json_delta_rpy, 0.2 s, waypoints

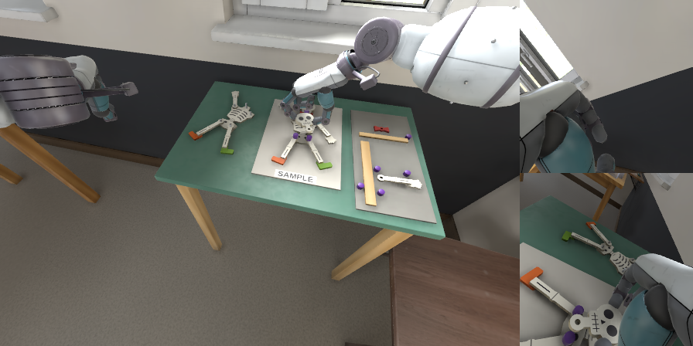R 753 -120 51, -2 1 -100, 33 94 0, 28, tips 24 25 136, 24 92 138, 9 56 79. L 688 381 148, 36 22 -91, -79 -45 -42, 8, tips 25 -38 133, 26 -79 136, 9 -54 93. Base. Camera 252 2 474, 59 1 -81, 2 -100 0

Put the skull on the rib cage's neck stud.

{"right": {"position": {"x": 63.1, "y": 55.5, "z": 0.3}, "rotation": {"roll": 0.0, "pitch": -0.7, "yaw": -18.3}, "grip": 0.12, "thumb": {"thumb_x": 0.3, "thumb_y": 3.6, "thumb_z": -0.8}, "index": {"index_x": 0.4, "index_y": -4.1, "index_z": -0.9}, "middle": {"middle_x": -0.5, "middle_y": 0.0, "middle_z": 0.2}}, "left": {"position": {"x": 0.0, "y": -1.1, "z": 0.0}, "rotation": {"roll": -0.4, "pitch": 0.4, "yaw": 0.1}, "thumb": {"thumb_x": 0.1, "thumb_y": -0.1, "thumb_z": 0.0}, "middle": {"middle_x": 0.0, "middle_y": 0.0, "middle_z": 0.1}}, "base": {"forward": 0.6, "left": -0.3, "turn_left": 0.0}}
